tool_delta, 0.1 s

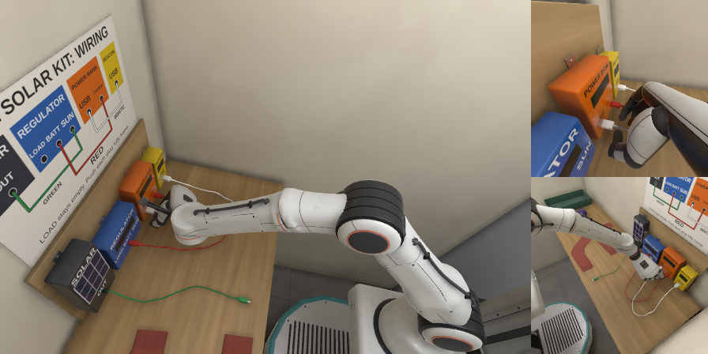R -220 813 496, -57 82 5, 18 6 98, 10, tips 24 44 155, 25 89 156, 9 61 105, -14 57 93, -30 55 85. Camera 892, 12 75 65, 99 -16 0

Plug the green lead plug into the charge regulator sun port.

R501499492500500500499t500501500i499499500m500500500r500500500l500500500
